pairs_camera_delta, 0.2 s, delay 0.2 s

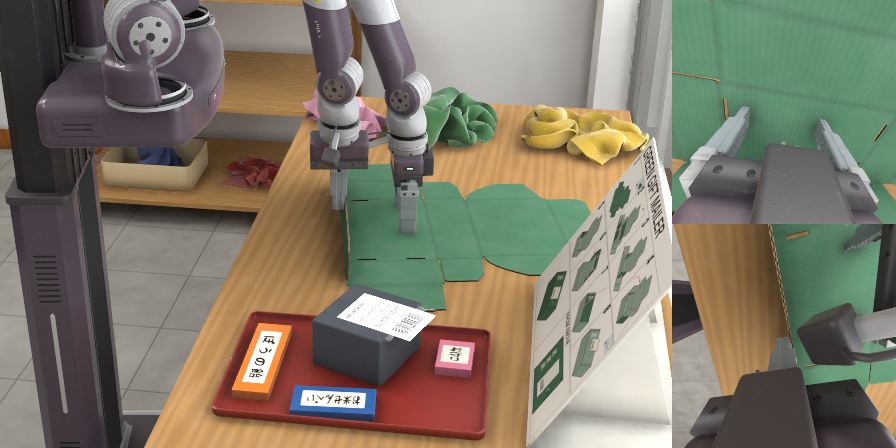R 4 -41 1893, -1 84 55, 100 -1 3, 0. L 122 -19 1976, 1 89 45, 2 45 -89, 94. Base. Camera 896, 0 -89 -45

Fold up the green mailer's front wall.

R: position x=+42 y=+10 z=+5 rotation rx=+8.4 ry=-0.1 rz=+0.1 grip=+1 | L: position x=-1 y=+6 z=+4 rotation rx=+0.0 ry=+0.1 rz=+0.2 grip=+1 | base forward=+0 left=+0 turn_left=+0.0
